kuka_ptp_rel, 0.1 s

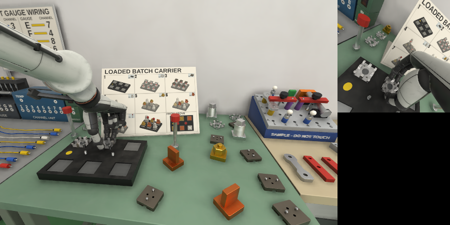R joints -17 7 112 4 28 -22, 614 206 868, 0 0 -100, 92 40 0, 42, tips 22 33 176, 33 95 178, 9 97 177, -15 61 79, -31 60 72. Torso joints 362. Base. Camera 312 -236 1180, 79 47 -40, 50 -86 -1

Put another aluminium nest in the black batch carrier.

PTP_REL {A1 0.00, A2 -0.19, A3 0.14, A4 -0.03, A5 0.05, A6 0.01}
GRIP(27.2)
SET_thumb({thumb_x -0.7, thumb_y -8.3, thumb_z 1.5})
SET_index({index_x 0.9, index_y 4.7, index_z 1.2})
SET_middle({middle_x -0.1, middle_y 2.8, middle_z 1.3})
